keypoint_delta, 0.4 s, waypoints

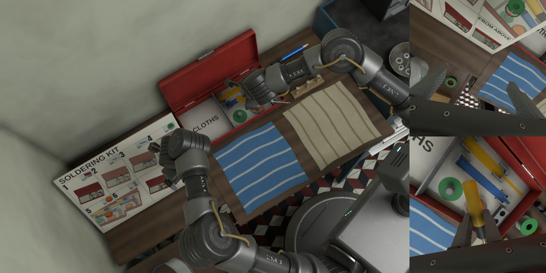R 2 1342 602, 0 98 19, 14 -19 97, 21. L -211 1203 309, 0 100 0, 67 0 74, 110. Base. Camera 1428, -12 94 33, 99 13 0

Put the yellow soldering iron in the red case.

R448514552495497517459497497 L500500500 B500500500
